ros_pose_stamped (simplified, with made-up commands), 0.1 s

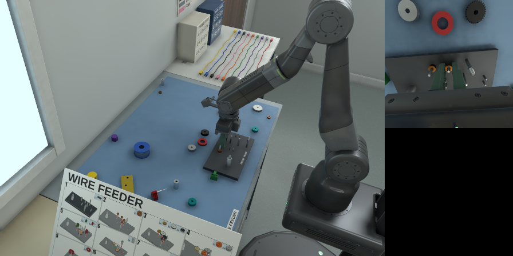R 445 -33 890, 0 1 -100, 1 -100 -1, 12. Base. Camera 253 843 1688, 26 -72 -64, -92 -39 7
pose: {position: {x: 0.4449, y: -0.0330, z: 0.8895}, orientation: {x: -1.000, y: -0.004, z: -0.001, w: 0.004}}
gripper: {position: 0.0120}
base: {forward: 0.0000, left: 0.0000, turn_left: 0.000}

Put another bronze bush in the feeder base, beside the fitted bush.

pose: {position: {x: 0.4449, y: -0.0324, z: 0.8860}, orientation: {x: -1.000, y: -0.004, z: -0.002, w: 0.004}}
gripper: {position: 0.0063}
base: {forward: 0.0000, left: -0.0001, turn_left: 0.000}
